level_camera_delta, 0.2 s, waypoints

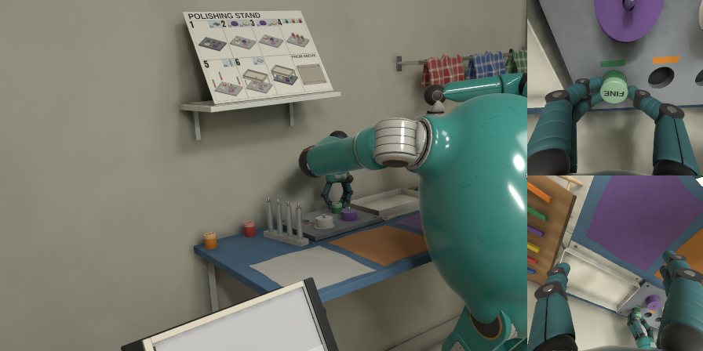R 561 377 1727, 0 100 -1, -39 -1 -92, 126, tips 0 -75 146, 12 74 147, -12 74 147. L 224 509 1781, -5 99 13, -91 0 -42, 30, tips 0 24 145, 12 -24 147, -12 -23 146. Base. Camera 558, -2 21 98, 100 7 0

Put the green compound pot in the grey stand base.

R500500500 L500501500500500500485t500490497i500508497m500507498 B500500500
